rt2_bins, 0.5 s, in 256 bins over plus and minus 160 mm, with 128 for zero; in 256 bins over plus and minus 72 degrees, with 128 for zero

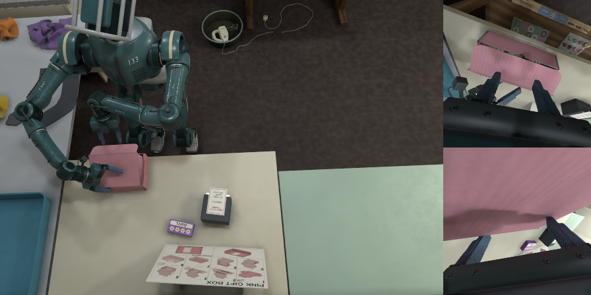R 541 -56 94, -3 65 -76, -64 57 52, 104. L 384 -61 179, 44 1 -90, -16 99 -7, 60. Base. Camera 929 513 1512, -36 -7 -93, -4 100 -5

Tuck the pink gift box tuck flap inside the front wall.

0 128 128 128 128 128 128 14 123 119 111 135 127 121 117 128 128 128
